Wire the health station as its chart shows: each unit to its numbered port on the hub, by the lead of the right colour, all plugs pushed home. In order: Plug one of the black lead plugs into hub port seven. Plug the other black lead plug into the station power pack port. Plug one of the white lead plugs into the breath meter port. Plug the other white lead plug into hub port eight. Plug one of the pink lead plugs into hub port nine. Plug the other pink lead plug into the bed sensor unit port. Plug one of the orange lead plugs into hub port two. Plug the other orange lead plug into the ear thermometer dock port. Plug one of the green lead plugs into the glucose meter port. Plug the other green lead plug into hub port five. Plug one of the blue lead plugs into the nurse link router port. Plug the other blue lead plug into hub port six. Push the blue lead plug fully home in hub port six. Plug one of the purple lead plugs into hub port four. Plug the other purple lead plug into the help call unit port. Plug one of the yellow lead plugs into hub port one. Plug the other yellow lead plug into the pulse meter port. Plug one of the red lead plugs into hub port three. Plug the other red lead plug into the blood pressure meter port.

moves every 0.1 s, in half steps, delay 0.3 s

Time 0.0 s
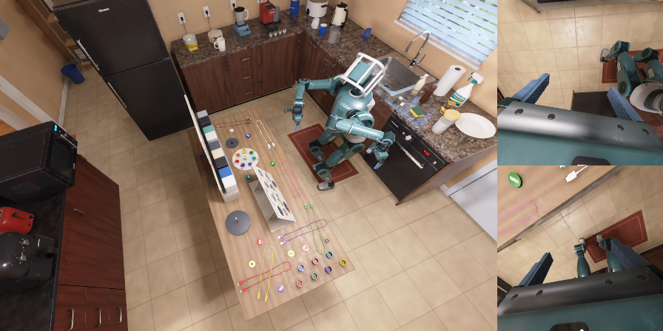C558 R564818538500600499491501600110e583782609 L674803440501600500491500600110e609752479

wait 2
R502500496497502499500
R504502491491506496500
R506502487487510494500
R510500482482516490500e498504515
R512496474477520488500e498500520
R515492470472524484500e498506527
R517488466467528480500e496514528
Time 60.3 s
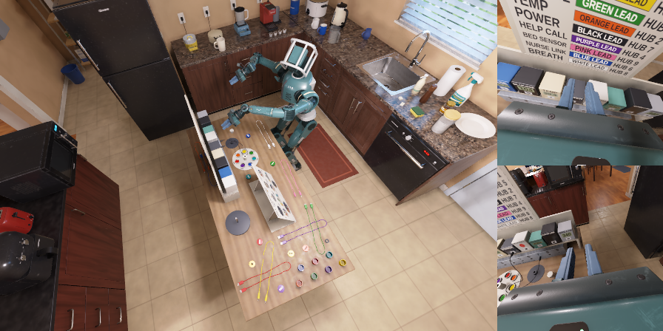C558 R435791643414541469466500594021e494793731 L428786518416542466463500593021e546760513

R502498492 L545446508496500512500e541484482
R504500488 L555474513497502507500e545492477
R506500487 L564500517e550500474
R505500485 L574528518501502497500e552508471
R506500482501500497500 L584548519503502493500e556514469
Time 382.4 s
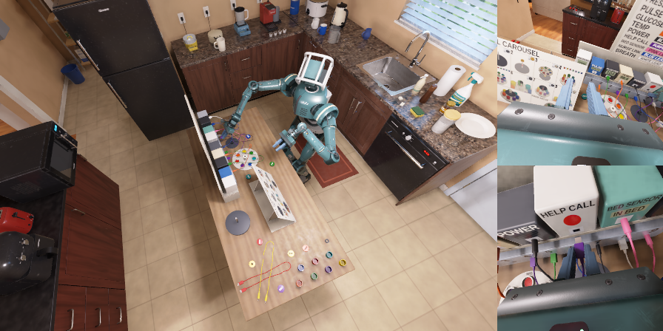C558 R415845538437574474462500593017e484786617 L519790462421540455450500587027e614811453

R488504496
R486504492
R486502492
R487500494
R487498494
R487498494
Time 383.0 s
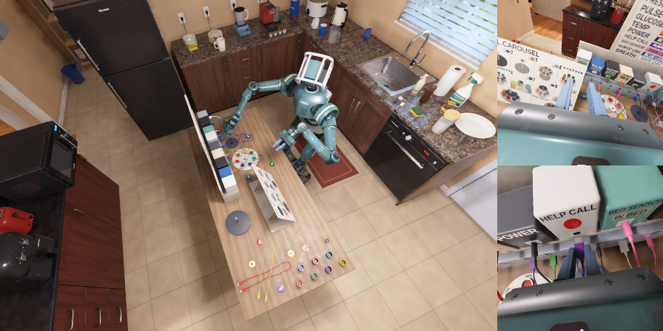C558 R413846537438574475462500593017e484788614 L519790462421540455450500587027e614811453

R488500496
R485500495
R482500494
R480500494
R481500493
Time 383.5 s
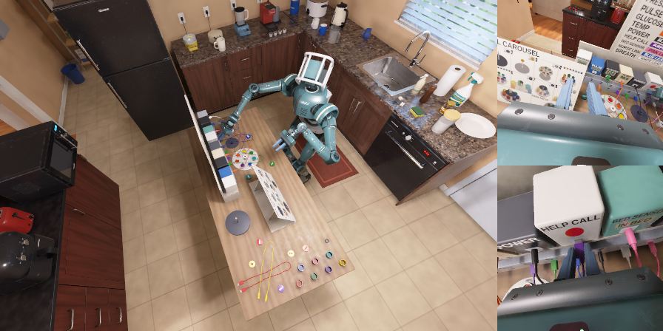C558 R410846536438574475462500593017e485789610 L519790462421540455450500587027e614811453

hold
R484500496
hold
hold
R492500498
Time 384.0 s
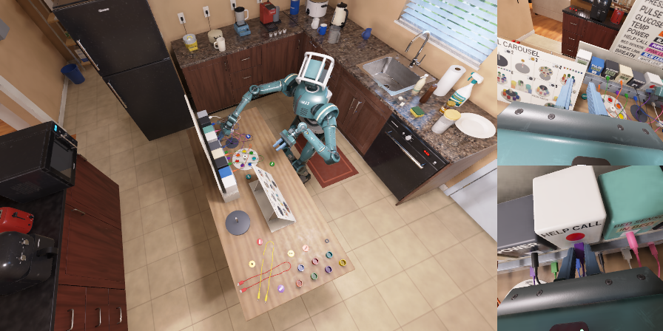C558 R408846535439575475462500593017e486791608 L520790462420540455450500587027e614811453

R498500501498500504515
R500500500499500503510
hold
hold
R501498502
R507490503
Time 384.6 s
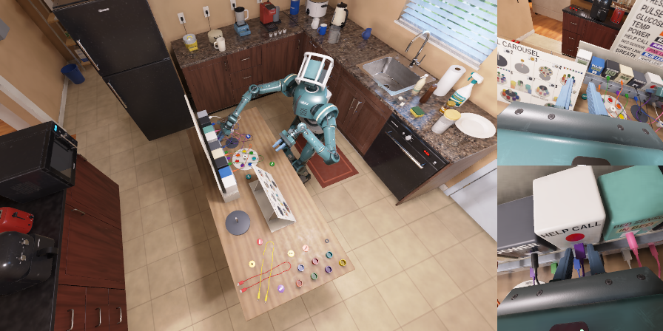C558 R408846535438574475463500593027e485790609 L519790462421540455450500587027e614811453

R513478506e499474517
R523456512498500501500
R530436519498500504500
R533416527497500507500
R534400533495500510500
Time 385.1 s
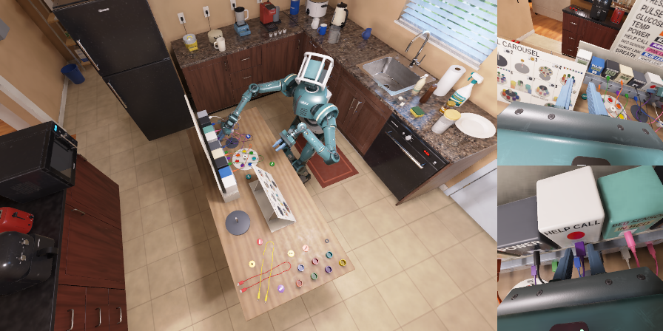C558 R411842536437574475462500593027e485785614 L519790462421540455450500587027e614811453

R535390535494500513500e511440568
R535386535495500515500e516444565
R533386536497500514500e519450559
R533388536496500512500e521458558
R536390537494500513500e523462554
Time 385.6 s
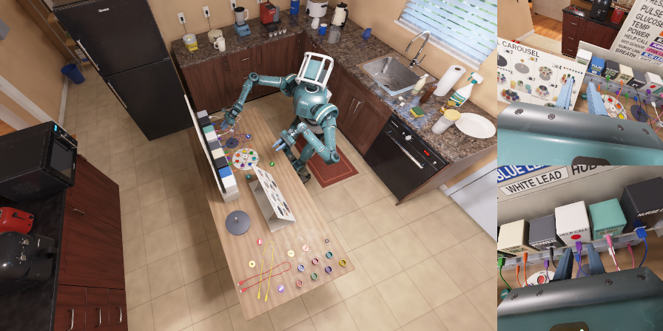C558 R420816545430566471462500593027e486770632 L519790462420540455450500587027e614811453

R537394538494500513500e525466553 L498500501
R545414536494498513500e524476551 L497500507
R553440533496496512500e522486555 L493500511
R566476532496492512500e520502560 L488502519501500497500
R578508532496490512500e518518564 L484502524
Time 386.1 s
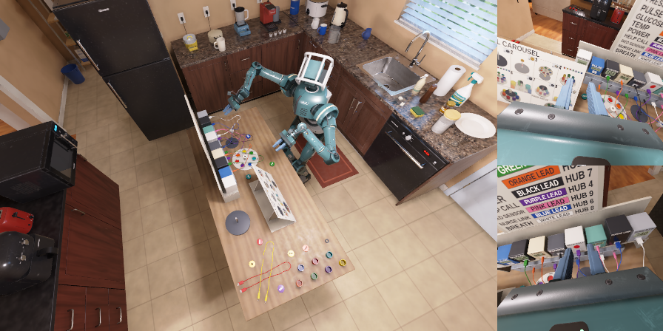C558 R431786555423554468462500592027e493760647 L519790462421540455450500587027e614811453

R584534531495488510500e516528558 L482502528
R586544525494488509500 L481502530501500497500
R565538519497490507500 L487502524
R541528513498494504500 L490502515
R519514505
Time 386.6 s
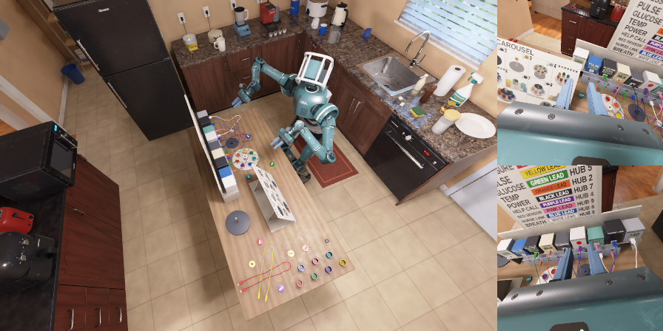C558 R451785564420544458454500589027e497765664 L515791468421542455450500587027e604812454

L498500501
hold
hold
B499501501
B493505509
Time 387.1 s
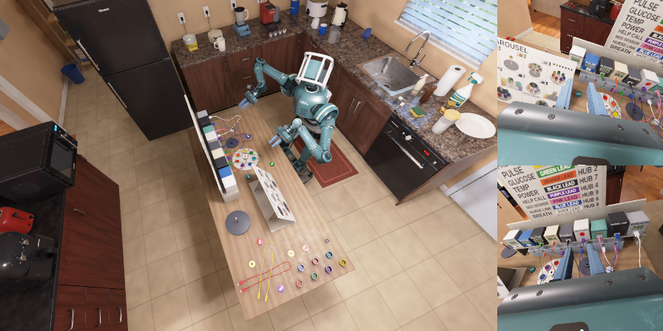C558 R459790567421541454450501587027e498768667 L513791471421542455450500587027e601812455

B481511525
R504498500501498502500 B467518541
B458523553
B453526559
B453526559
R500500500 B458524554
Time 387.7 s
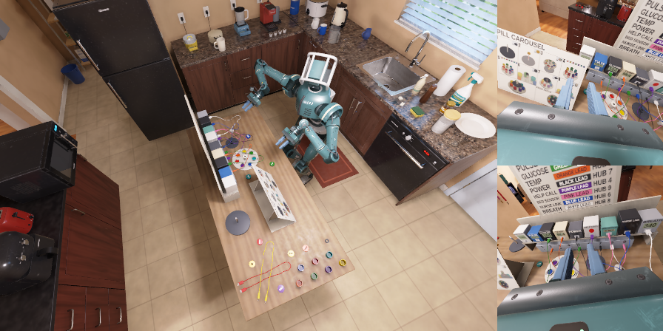C558 R473790554426541447442500581027e504768656 L536791464426542448443500582027e631812456

B467518542
B479511527
B493504511
B506502507
B516504516
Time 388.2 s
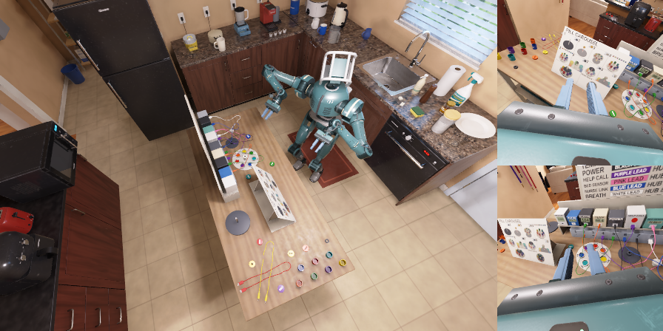C558 R508790531437540433427500568027e517768638 L587790455437542435428500569027e677812466

B525508530
B532512541
B540515551
B546518559
B551521565
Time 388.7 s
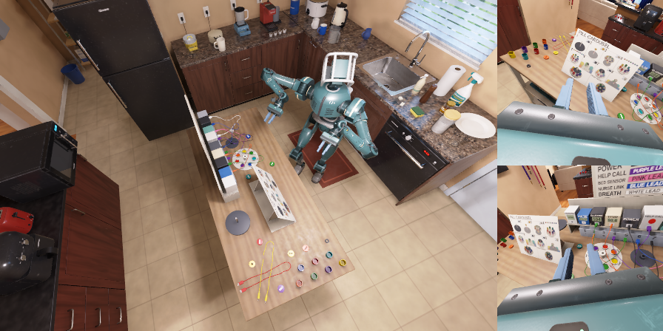C558 R509790515443540429422500563027e509768618 L594790445443542430423500563027e683812460

B554523571
B557523574
B558523575
B559524576
B556523572
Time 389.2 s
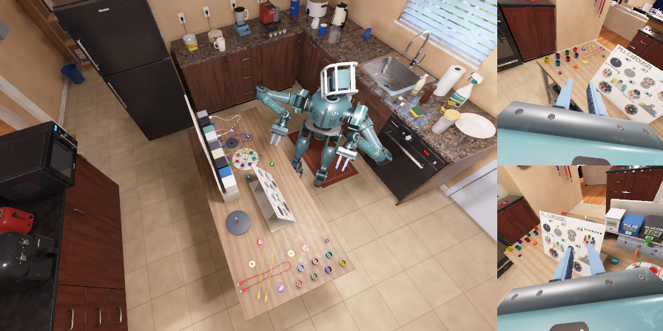C558 R522790457462541417409500542027e496768555 L622791410462542418410500543027e705812446

B553521568
B548519562
B542517555
B536514546
B528510536
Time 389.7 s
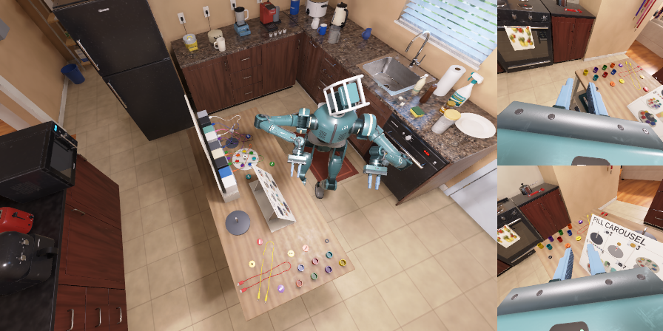C558 R553790398486541410401500515027e501768486 L662791380485542411401500516027e732812438

B519506525
B510503513
hold
hold
hold
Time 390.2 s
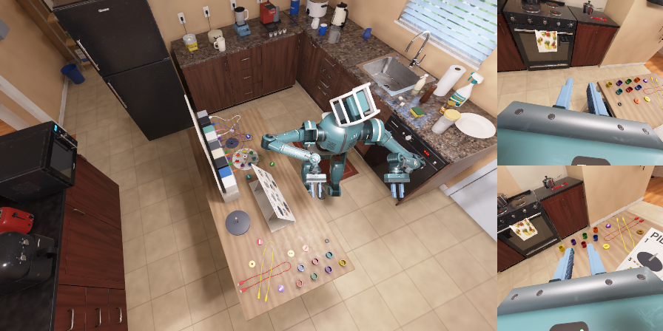C558 R575790372499541409400500501027e509768457 L685791369498543410400500502027e744812438

hold
hold
R483498503505498497507 L515490498
R462494507511494491500 L534476494
R433490513519488486500 L560458487
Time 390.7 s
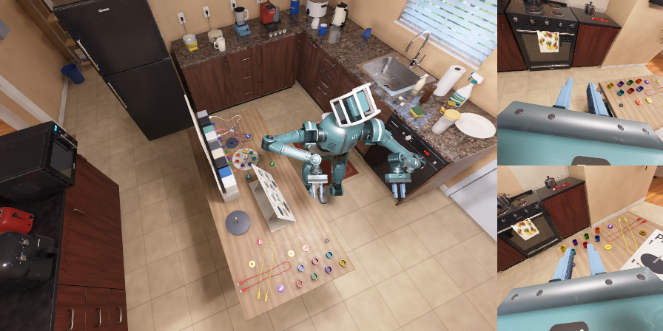C558 R575790372499541409400500501027e509768457 L685791370499542409400500502027e744812438

R408490518526484482500 L583444482
R396488521530480480500 L590438483
R391492524531478479500 L588440484
R393502528531476481500 L572452487
R394514529530476484500 L554464488498498501500
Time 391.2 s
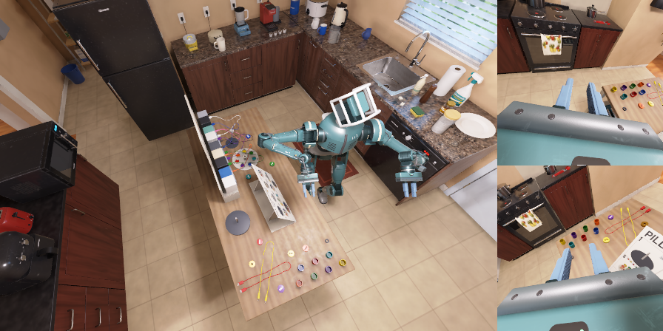C558 R558788375513555417401512492034e500779475 L700780367499543410400500502027e751806444

R391526533528476485500 L535476493
R392534538528476488500 L519488496
R395540538528476488500 L508494498
R395544538529476490500
R396544540527476491500e507478470
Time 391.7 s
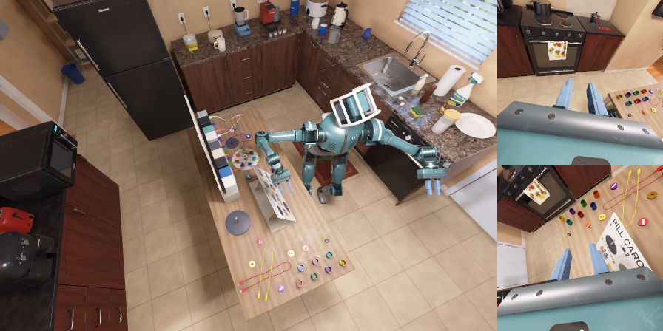C558 R527791383540571442408533477034e498786482 L716770364499542409400500501027e754803447

R403540537524478493500e510470459
R428528527519484496500
R457520517513490499500
R481512507508494502500 L500502500
hold
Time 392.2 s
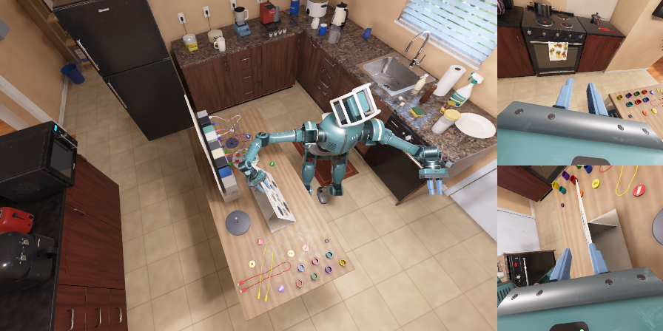C558 R499802393558576469419549468034e500781474 L717769364499542409400500501027e754802447

R499502498
hold
hold
R505506501
R509514504
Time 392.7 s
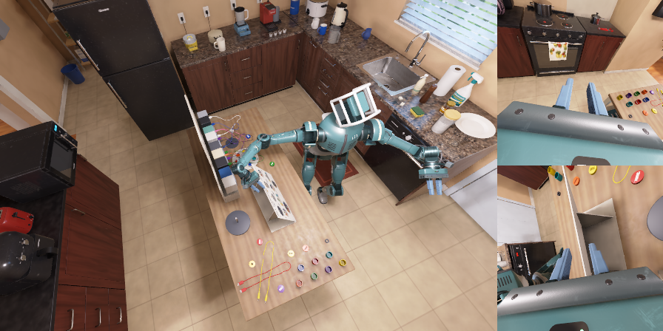C558 R495804394559577475420550467034e501780471 L717770364499542409400500501027e754802447

R514524508
R520534509
R523540512
R526544512
R523540512
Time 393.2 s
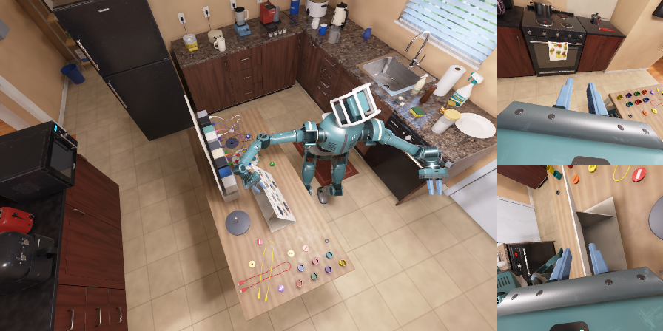C558 R498808396558577475420550467034e499783475 L717770364499542409400500501027e754802447

R520534509
R512520504
hold
hold
R500500500502500499466
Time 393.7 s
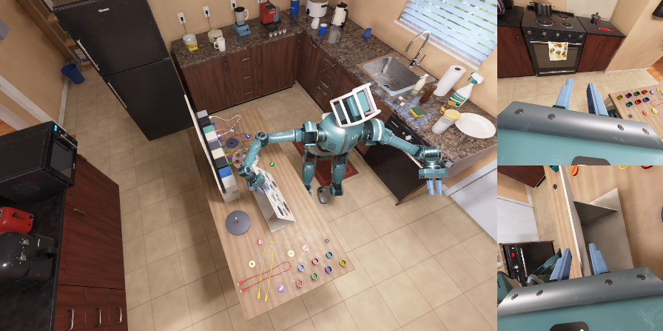C558 R504818398558577475420550467034e498788482 L717770364499542409400500501027e754802447

hold
R500500500
hold
hold
hold
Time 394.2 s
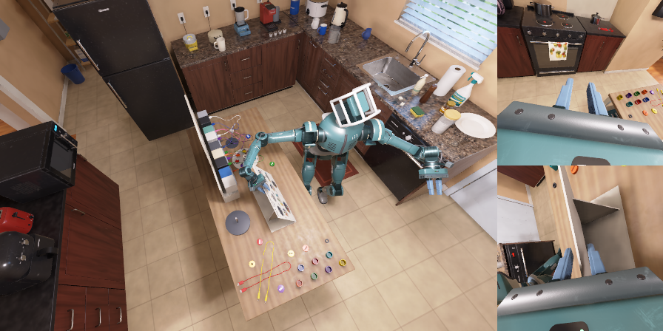C558 R504819398558577476420550467019e498788481 L717770363499542409400500501027e754802447

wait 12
R498498501
hold
hold
hold
R501492502499500498500
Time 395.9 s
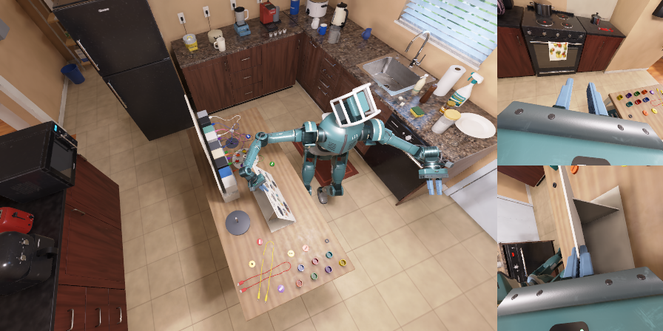C558 R504819398558577475420550467003e498788482 L716770363499542409400500501027e754802447

R500484500
R500470500
R502458496
R510458482
R519468465
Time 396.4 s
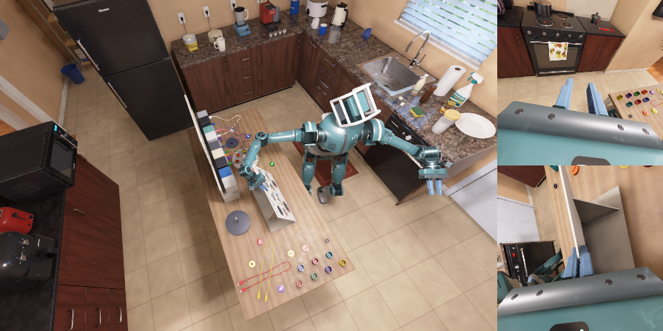C558 R504815399558577475420550467003e498788481 L716770363499542409400500501027e754802447

R530482445
R538492428e517470443
R543498420e523470437
R541498421e527476432
R537506433500502500500e525482441
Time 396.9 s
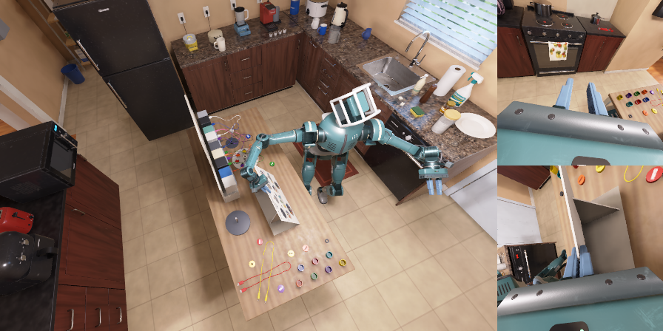C558 R510809387559577475420550467003e500782471 L716770364499542409400500501027e754802447

R529514447
R516524469
R507532489
R502528499
R498516501
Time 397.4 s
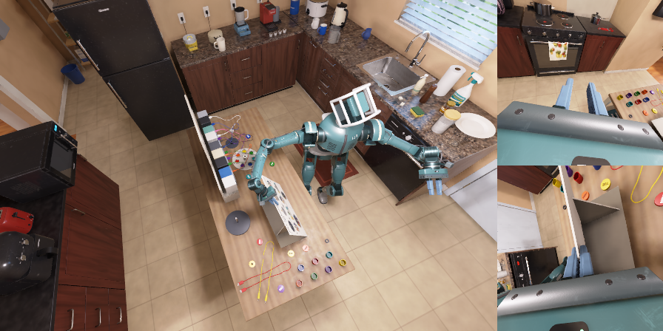C558 R519812370559577474420550467003e506778457 L717770363499542409400500501027e754803447

R498506501
hold
R501498502
hold
R500498500
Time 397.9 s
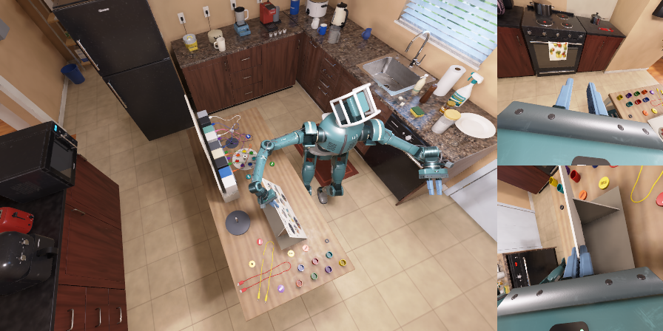C558 R519817370558577474420550467003e506780457 L716770363499542409400500501027e754803447

R500502500
R501504502
R501504502
R500504500
R500506500
R500506500
R500498500
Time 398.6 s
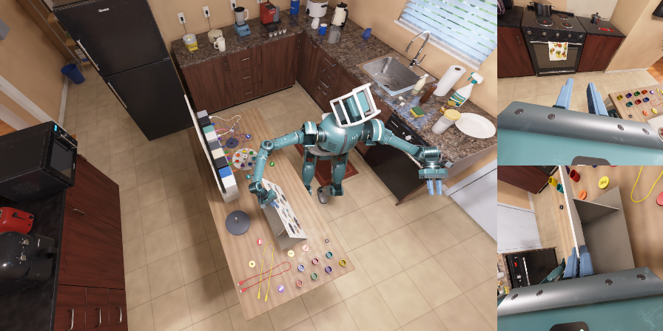C558 R519818370558577474420550467003e506780457 L716770363499542409400500501027e754803447

R499496503
R499496503
hold
hold
hold
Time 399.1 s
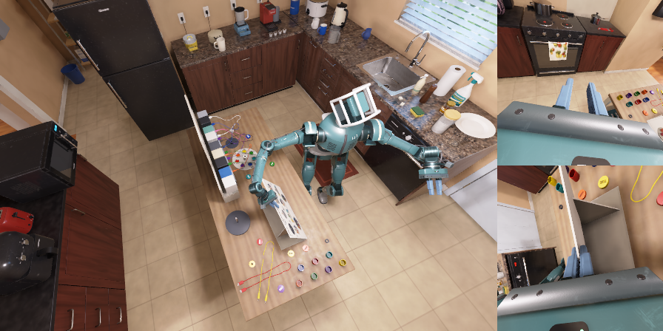C558 R519818370558577474420550467003e506781457 L716770363499542409400500501027e754803447

R501500502500500500527
hold
hold
hold
hold
hold
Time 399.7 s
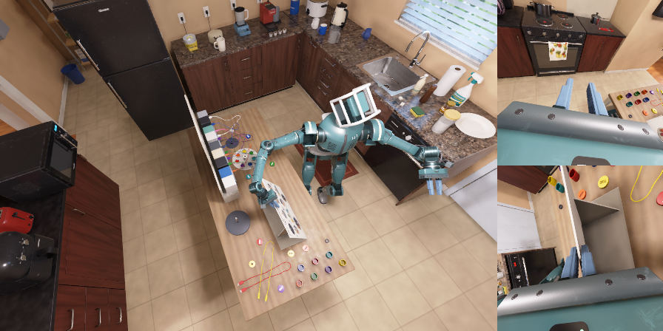C558 R519818370558577474420550467017e505781457 L717770364499542409400500501027e754803447

hold
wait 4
R497494499
R491484496
R480464491
R470444485
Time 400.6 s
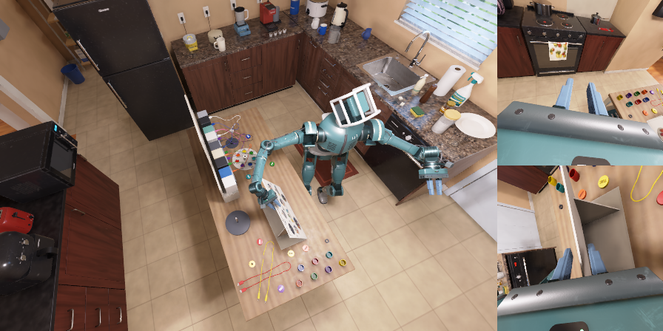C558 R519818370558577474420550467030e506781457 L717770364499542409400500501027e754803447

R478434487497504502500
R495434491490512506500
R514442496482518509500
R534456503476522510500
R545462508474524511500e467508581
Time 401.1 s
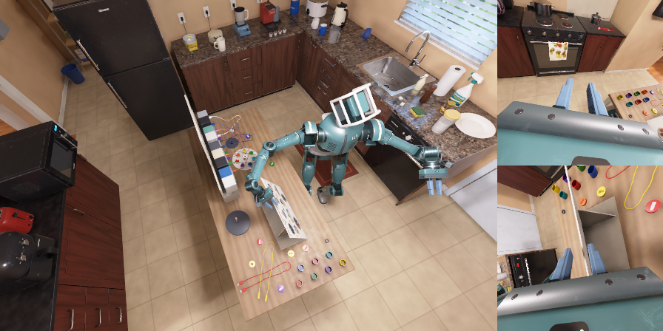C558 R514803367556577469418547469030e508776454 L717770363499542409400500501027e754803447

R555462509471526513500e473514575 L496502500
R569464510467528515500e479522562 L488508503
R582466511465528519500e486522546 L477516505
R597474509466524518500e494510525 L462528507
R608486505468520517500e502494499 L445538510
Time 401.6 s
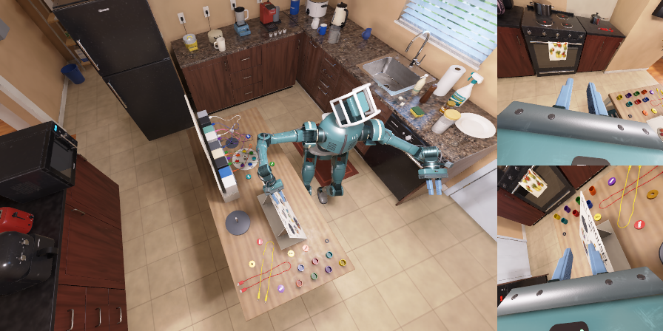C558 R527792369535570438406529480030e500779474 L715770364499542409400500501027e754803447

R616500502473518517500e508474479 L427550514
R618506501477516516500 L417556518
R614508499479514515500 L417556518
R607510498481512514500 L422552514
R577506500485510509500 L443538511
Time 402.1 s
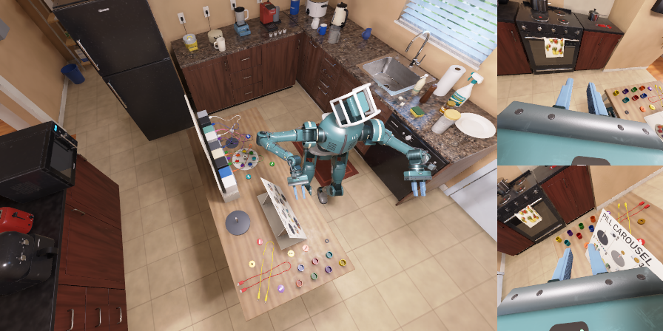C558 R557789371509553416401509494030e501775471 L699782367499542409400500501027e750808443

R545502501491506505500 L466522506502502499500
R522502501497502502500 L483510503
hold
R500500500
L500498500
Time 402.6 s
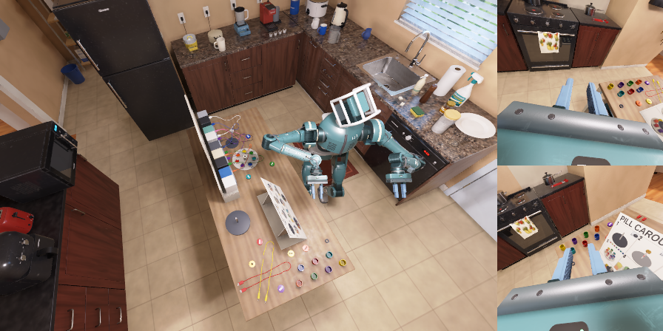C558 R575790371499543410400500501030e510766457 L685790370499542409400500502027e744812437

hold
B504503501
B511507502
B519511504
B527515506
B533519507
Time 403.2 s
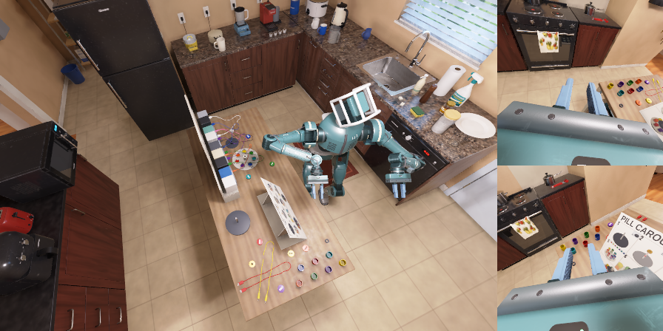C558 R576790370499543410400501501030e511766455 L686790369499542409400500501027e745812435

B539523508
B544526509
B548528511
B552531512
B555533512
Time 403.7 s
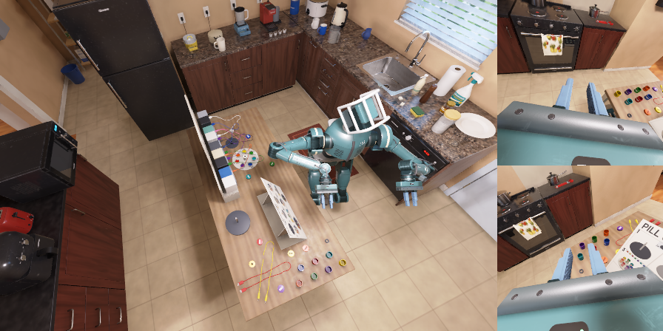C558 R590790351502543410400501498030e524766432 L700790353501542409400500499027e758812419

B558535512
B559535513
B559535513
B558534512
B557534512
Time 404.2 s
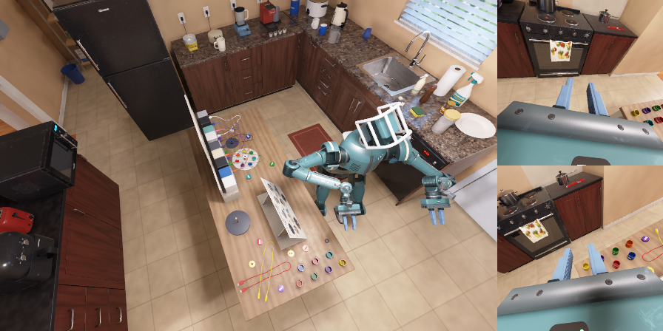C558 R615790319506543410400500494030e546766396 L725790325505542410400500494027e780812394

B554532512
B551530511
B547528510
B542525509
B536521508
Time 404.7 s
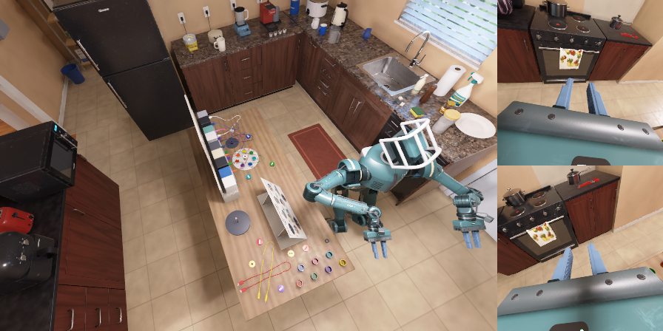C558 R642790287510543410401500489030e569766361 L752790298509542410401500490027e803812370

B529517506
B523513505
B516509503
B509505502
B504503499
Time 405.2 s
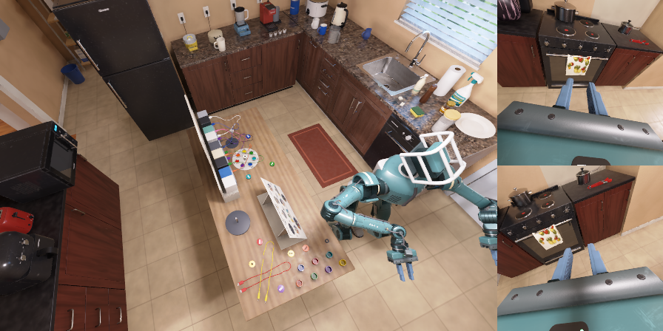C558 R661791266513543411401500486030e584766340 L770790281512542410401500487027e818812356

B506504493
B514508483
B524513474
B532517465
B539521458
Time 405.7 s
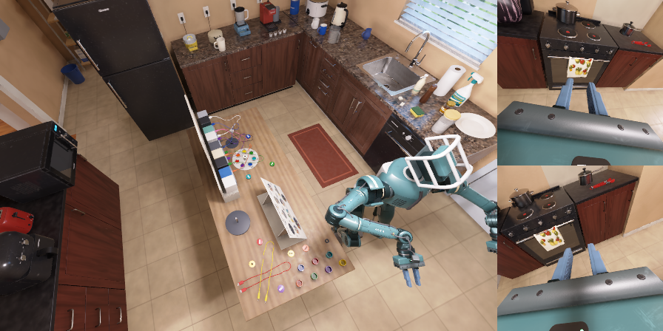C558 R663790263512543410401501487030e586766338 L772790277511542410401500488027e821812349

B545524451
B550526445
B554527441
B557529437
B559530434
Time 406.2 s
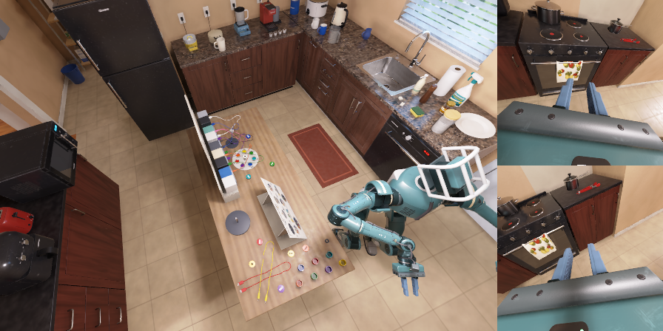C558 R655790251498543410400500503030e591766337 L765790247497542409400500503027e824812308

B560530434
B560530434
B558530437
B554528440
B550526444
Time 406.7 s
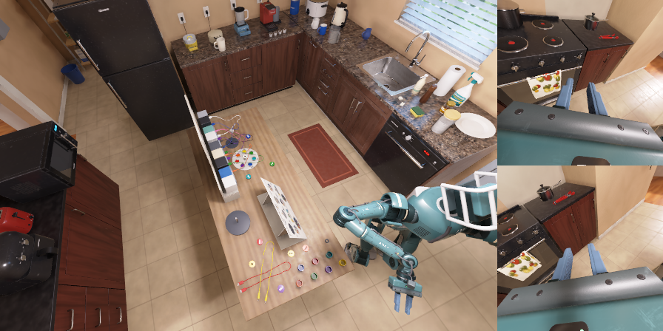C558 R638790235475543413404500527030e597766335 L743790205475542413404500528027e815812249

B546524449
B540521456
B533517463
B526514471
B517510480
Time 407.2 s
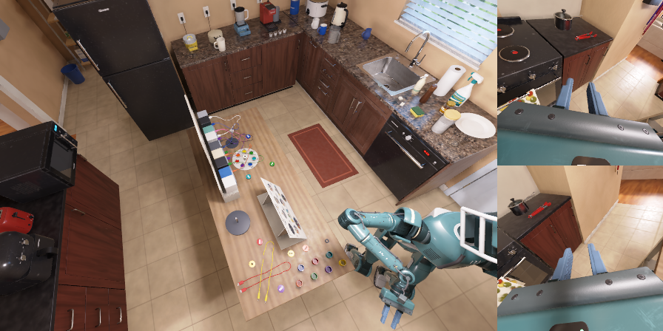C558 R620791225457543420412500548030e602766332 L716791172457543421412500548027e798812202

B509506489
B504502495
B504503494
B509506488
B516510479
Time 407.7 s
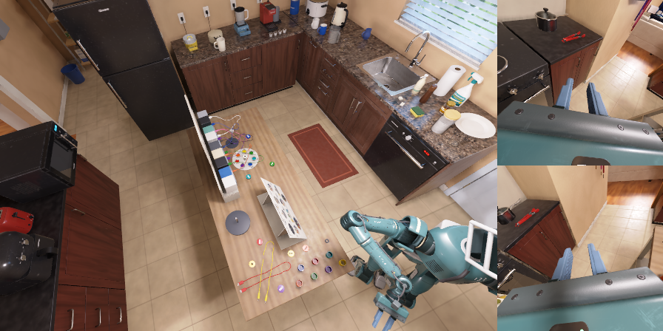C558 R613790223451543424416500555030e604766331 L704790162450542425417500555027e790812188

B522513472
B528517465
B532519459
B537522452
B541524447
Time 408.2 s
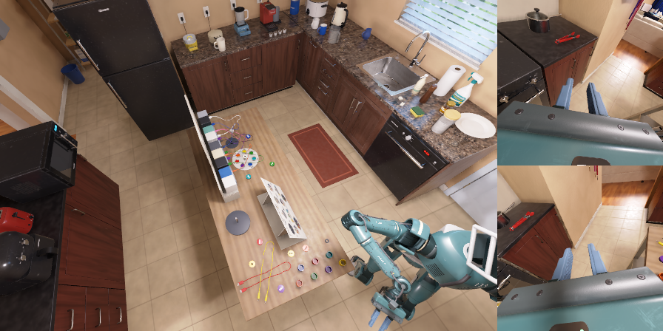C558 R607790223445543428421500561030e606766331 L694790156445542428421500561027e779812172

B546526441
B549528437
B552530432
B554530430
B557531427
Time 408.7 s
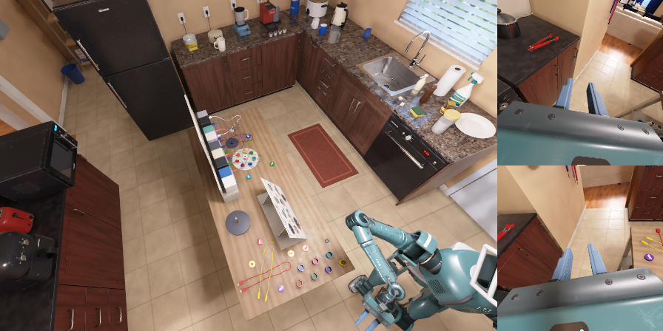C558 R591790224432543441434500576030e612766329 L662790140431542441435500576027e747812137

B560533424
B560533423
B561533422
B561533422
B561534422
